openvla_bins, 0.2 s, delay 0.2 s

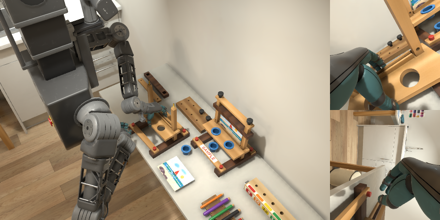R -189 104 1607, 41 -14 90, -87 -34 35, 10, tips 15 34 124, 21 59 125, 4 59 126, -12 60 122. L -40 50 1656, 13 62 78, -79 53 -29, 80, tips 16 1 125, 24 -94 126, 6 -94 126, -10 -43 56. Base. Camera 1366, -3 -68 -73

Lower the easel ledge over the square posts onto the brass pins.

128 128 128 128 128 128 26 128 128 128 128 128 128 128 128 128 128 128 128 128 128 128 128 128 128 246 128 132 128 128 125 129 128 123 128 128 129 130 128 128 128
